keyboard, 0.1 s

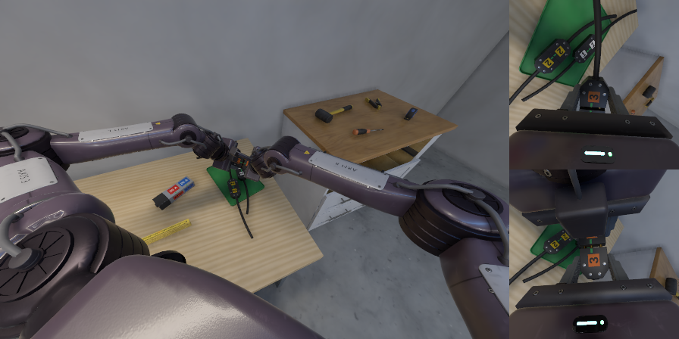R -17 476 471, -23 70 67, 33 -59 73, 50. L -70 485 501, 35 79 49, 30 -60 74, 49. Base. Head 29 47. Camera 1493, 0 73 68, 100 0 0

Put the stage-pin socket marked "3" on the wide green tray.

R> a1 x10 L> d2 s1 x10
